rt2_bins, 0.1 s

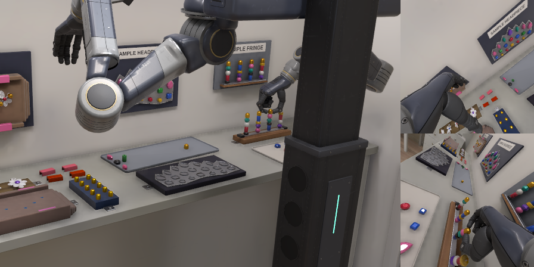R 459 -347 901, 1 5 -100, 30 95 5, 6, tips 18 32 107, 18 62 108, 6 43 74, -10 40 66, -22 39 59. L 356 400 1149, 0 0 -100, -100 0 0, 96, tips 15 12 123, 21 -106 124, 4 -106 125, -13 -107 122, -28 -104 102. Base. Camera -941 947 1434, 77 -55 -31, -57 -82 6

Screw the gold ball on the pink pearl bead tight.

0 128 128 128 127 128 94 255 128 130 127 128 126 127 128 128 127 128 128 127 129 128 127 128 128 128 128 128 128 0 128 128 128 128 128 128 128 128 128 128 128 128 128 128 128 128 128 128
